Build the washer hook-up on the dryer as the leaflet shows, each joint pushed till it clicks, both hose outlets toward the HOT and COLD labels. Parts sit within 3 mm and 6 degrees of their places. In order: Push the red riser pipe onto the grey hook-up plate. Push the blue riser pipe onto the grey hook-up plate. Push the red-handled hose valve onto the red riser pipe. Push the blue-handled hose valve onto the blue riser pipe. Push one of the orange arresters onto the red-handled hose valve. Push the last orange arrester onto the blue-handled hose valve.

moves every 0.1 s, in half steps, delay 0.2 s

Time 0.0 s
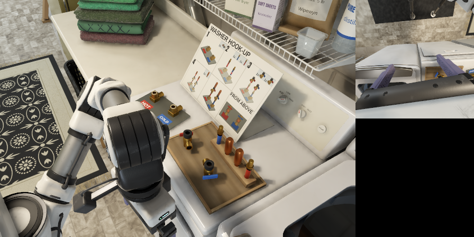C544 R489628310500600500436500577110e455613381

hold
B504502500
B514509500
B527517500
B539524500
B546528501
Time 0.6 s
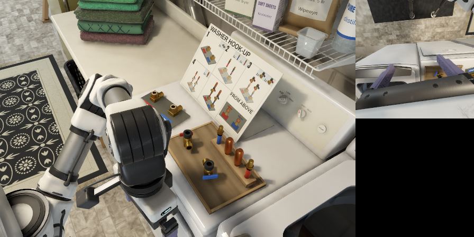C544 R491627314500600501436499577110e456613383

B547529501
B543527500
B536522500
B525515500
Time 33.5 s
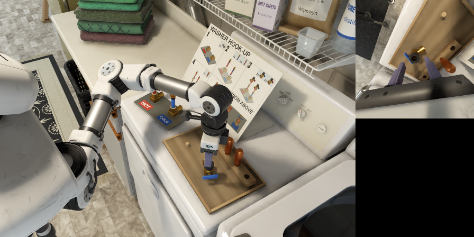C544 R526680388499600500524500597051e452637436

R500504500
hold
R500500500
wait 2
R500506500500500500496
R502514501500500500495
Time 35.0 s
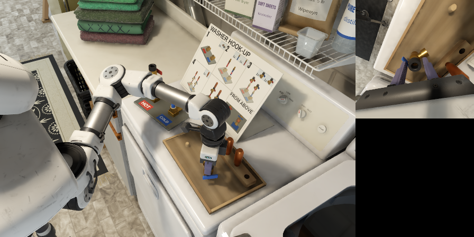C544 R527691388500600500524500597042e452642437

R500500500500500500460
R500500500500500500460
R500502500500500500470
hold
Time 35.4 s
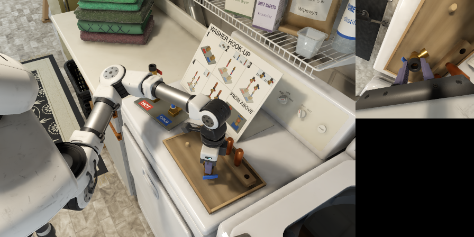C544 R527691388500600500524500597030e452643437

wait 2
R500488500
R500470500
R499444502500492500500
R496426503500482500500
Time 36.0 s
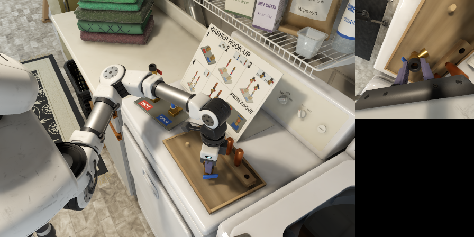C544 R527689388500600500524500597030e452642437

R494426511500474500500
R493436517500466500500
R489446524500462500500
R489450528500462500500
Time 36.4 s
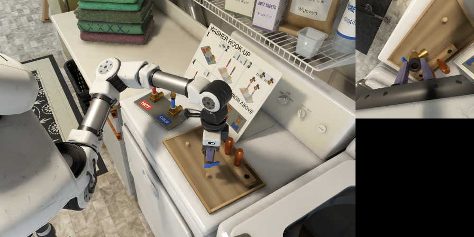C544 R526674390500600500509500600030e451635435

R486456535500462500500
R483462541500462500500e463470494
R483468545500462500500
R482474547500462500500
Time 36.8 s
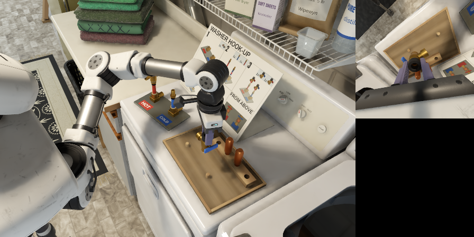C544 R523664397500600500480500598030e445628434

R481480549500462500500
R480482550500462500500
R479484552500462500500
R479486552500462500500
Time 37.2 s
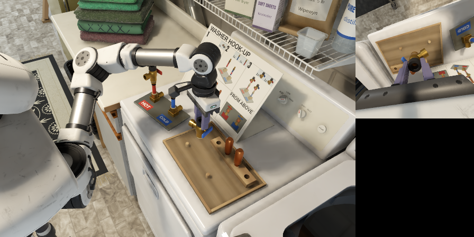C544 R518658409500600500449500586030e435624433

R479486552500462500500
R479484552500462500500e469484490
R479484552500462500500e473482488
R480484550500462500500
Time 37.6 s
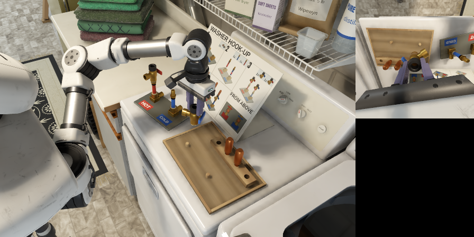C544 R514656419501600500429500570030e429622432

R479486552500462500500
R479484552500462500500e486504501
R479484552500462500500e491516509
R479486552500462500500
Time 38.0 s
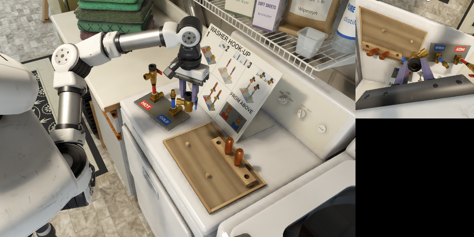C544 R509653430500600500411500547030e423619430

R481486553500462500500
R479484552502462501500
R479486552502462501500
R479486552500462500500
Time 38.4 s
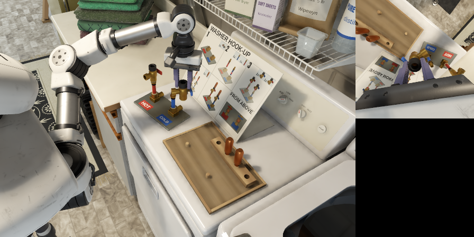C544 R505649442500600500402500519030e421621431

R479486552500462500500
R480488550500462500500
R481498553500462500500
R481512553500464500500
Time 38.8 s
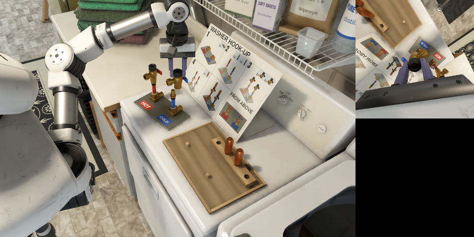C544 R500647453500600500401500490030e419619429

R484532542501472498500
R489548526501482498500
R493540512500492500500
R497524505
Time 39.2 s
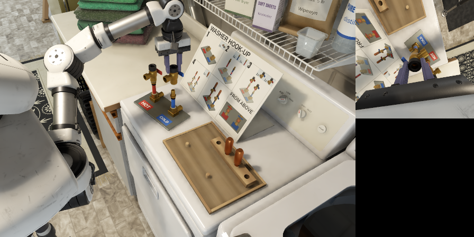C544 R496651463500600500406501466030e418620429

R500512500
hold
hold
hold
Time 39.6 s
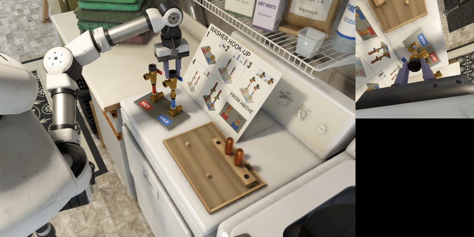C544 R496657464500600500407500464030e416622431

hold
R500506500
R499514502
R499520502
R500520500
R500522500
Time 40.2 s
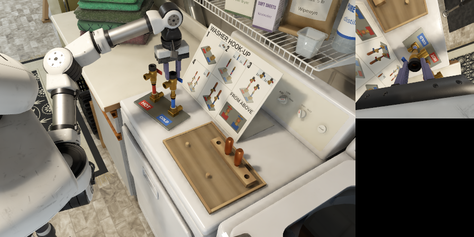C544 R496659465500600500407500464030e415623431

R499522502500498500500
R499520502
R500518500
R500514500
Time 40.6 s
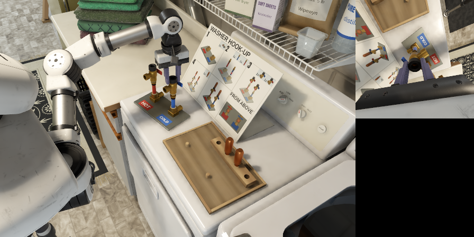C544 R496664465500600500407500464030e414625432

hold
R499504502
R499496502
hold
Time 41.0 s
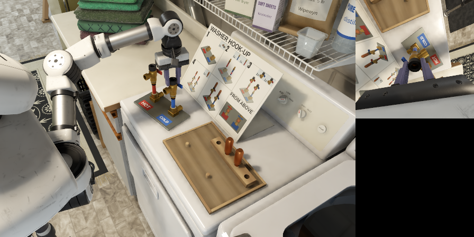C544 R496665464500600500407500464030e414626432

hold
R499494502
hold
hold
R499496502500500500515
R499500502500500500512
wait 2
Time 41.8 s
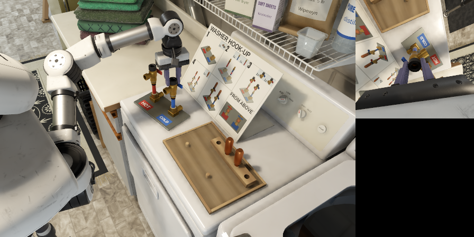C544 R496665464500600500407500464030e414626432

hold
hold
hold
hold
R500488500500500500504
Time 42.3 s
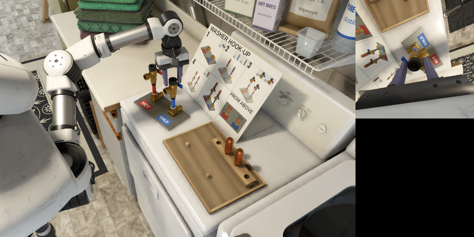C544 R496665465500600500407500464042e414626432

R501472498500502500500
R503448495500504500500
R508432489500508500500e519466485
R523434474500514500500
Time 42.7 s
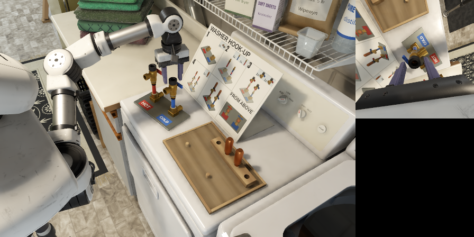C544 R496661464500600500406500465046e415625432

R539450457500518500500
R553480440500522500500
R561506428500524500500
R567520425500524500500
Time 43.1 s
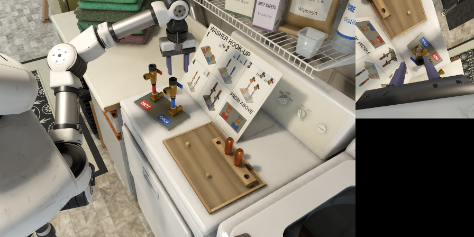C544 R502648458500600500403500475046e420619429

R568524423500526500500
R568526423500526500500e556526514
R566528424500524500500e560530514
R567528425500524500500
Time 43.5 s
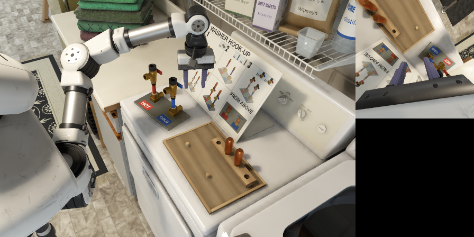C544 R517652441500600500400500494046e430619430

R568526423500526500500
R567526422500526500500
R565530426498524499500
R560542435498524499500
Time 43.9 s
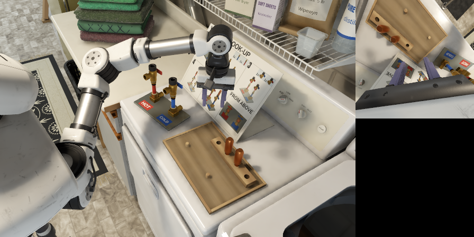C544 R532658424499600500401499514046e444624432

R549556447501522498500
R531560464501516498500
R514556483498508499500
R506540494
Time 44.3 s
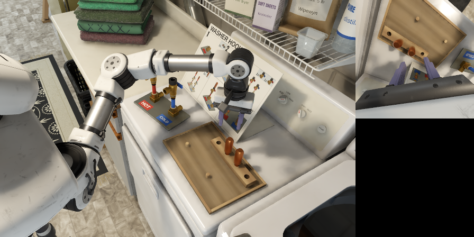C544 R544669411500600501405500530046e457628430

R503524499
R502512501
hold
hold
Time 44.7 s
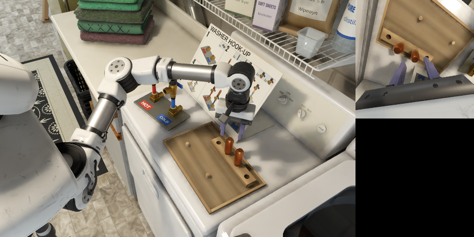C544 R545676409500600500405500532046e459632432

hold
hold
R500510500500500500496
R500522500500500500495
R499538502
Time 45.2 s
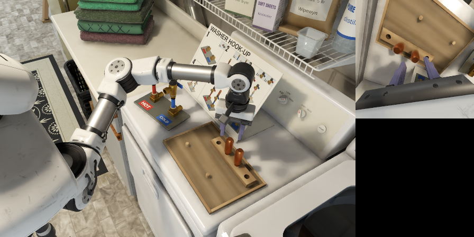C544 R545677409500600500405500532046e459632432

R499546502
R500540500
R500528500500500500496
R500516500
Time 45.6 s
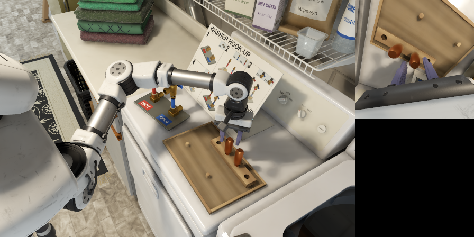C544 R545685410500600500405500532041e459636433

R499508502
hold
R500502500
R500500500500500500463
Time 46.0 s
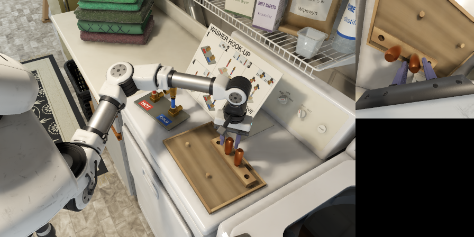C544 R545688410500600500405500532037e458638434

R500500500
R500500500
hold
hold
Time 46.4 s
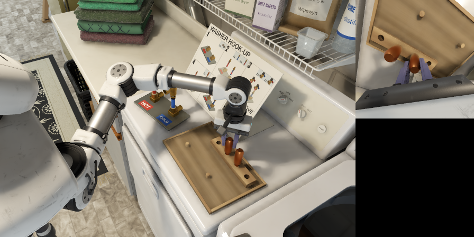C544 R545689410500600500405500532026e458638434

hold
R500488500
R500472500
R500446500
R496422503
R491408509
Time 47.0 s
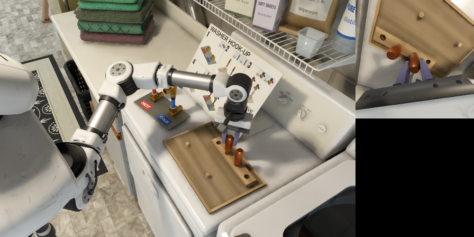C544 R545684410500600500405500532026e458637434

R484402517
R474404527
R463410539502502501500
R452424551e460466494
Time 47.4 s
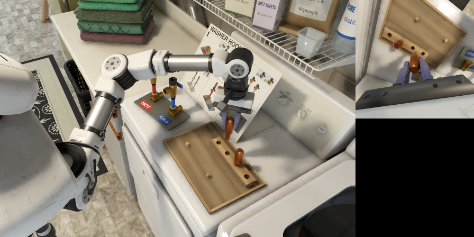C544 R541661414500600500405501532026e456626430

R445438561
R439452567
R435466574
R433478578
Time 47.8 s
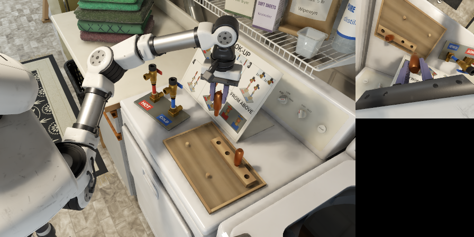C544 R531648424500600500406500533026e449622430

R431484579
R429488578
R429488578
R431488579
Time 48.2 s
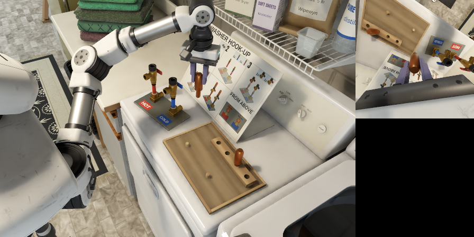C544 R516643441500600500406500533026e436622432

R431490579e456498497
R430490580e458492493
R430488580e464488490
R431488579e469490490
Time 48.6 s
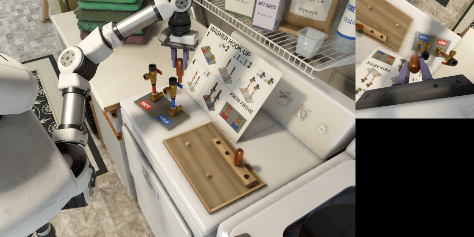C544 R501641458500600499406500533026e426623432

R432488577e476490489
R433488573e483488489
R439492567e491488491
R453500554e493500496
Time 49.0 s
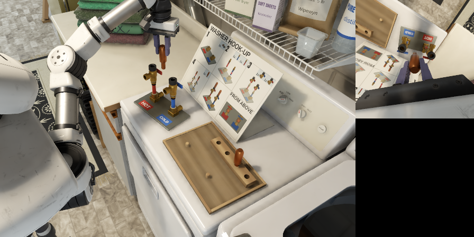C544 R485639476500600499406500533026e419621431

R466508538
R481516522502500501500
R494516508
R500510500
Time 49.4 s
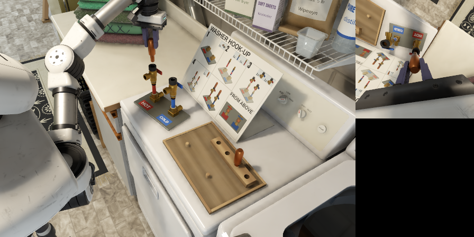C544 R476639486500600499406500533026e418621430

hold
hold
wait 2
R501510498
R503520499
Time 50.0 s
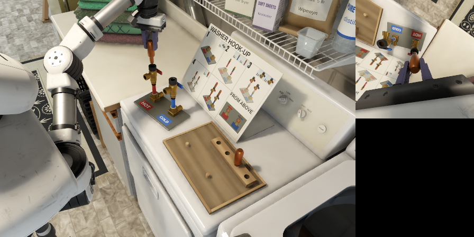C544 R475641486500600500406500533026e416622430

R500524500
R500522500
R500522500
R500524500
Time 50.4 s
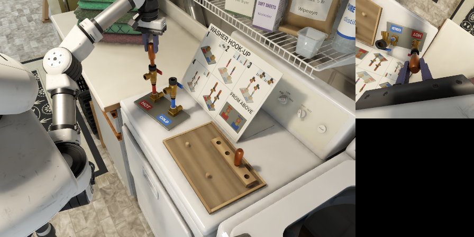C544 R476645486500600500406500533026e415623431

R500522500
R500518500
R500512500
R502512501
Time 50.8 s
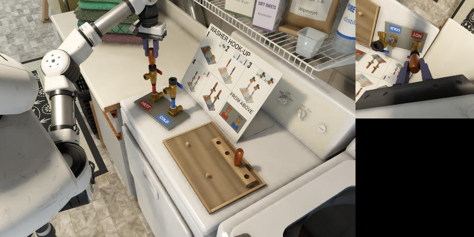C544 R476650486500600500406500533026e413626432

R502506501
R502500501
R500498500
hold
